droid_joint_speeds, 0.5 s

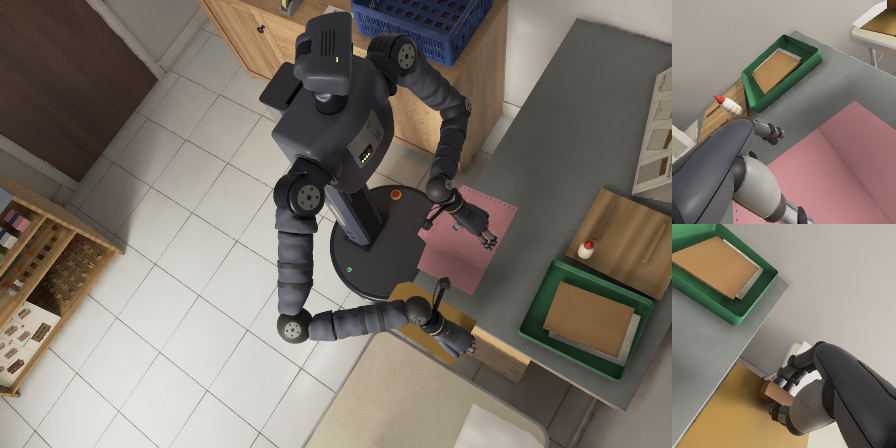R joints 36 59 -55 107 33 -59 52, 534 -294 893, 0 0 -100, 100 -2 0, 15, tips 15 30 124, 24 60 125, 6 60 126, -10 43 56, -22 42 51. L joints 22 17 -63 115 -7 -90 64, 415 -3 865, 4 -3 -100, -100 3 -4, 96, tips 16 11 123, 24 -106 124, 7 -104 126, -10 -41 66, -21 -40 59. Torso joints 771. Base. Camera 717 -478 2454, -40 18 -90, 81 53 -25

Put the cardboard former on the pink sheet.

[0.00, 0.00, 0.00, 0.00, 0.00, 0.00, 0.00, 0.99, 0.000, 0.000, 0.000, 0.000, 0.000, 0.000, 0.000, 0.000, 0.000, 0.000, 0.000, 0.000, 0.000, 0.000, 0.000, -0.13, 0.18, 0.24, 0.05, -0.12, 0.36, 0.41, 0.27, 0.000, -0.023, 0.002, 0.000, 0.023, 0.002, 0.000, 0.024, 0.000, 0.000, 0.000, 0.000, 0.000, 0.000, 0.000, -0.001, 0.000, 0.000, 0.000]
